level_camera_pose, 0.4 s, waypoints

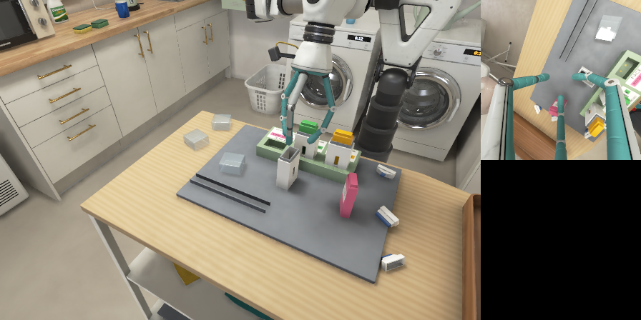R 116 393 553, -16 95 -27, 52 32 79, 55, tips 0 -34 199, 29 17 200, -29 17 200. Base. Camera 601, -2 64 77, 100 3 0
R529598388484595473552532579055t500500500i500500500m500500500 B500500500

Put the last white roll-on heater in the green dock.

R528616400500600499555501583056
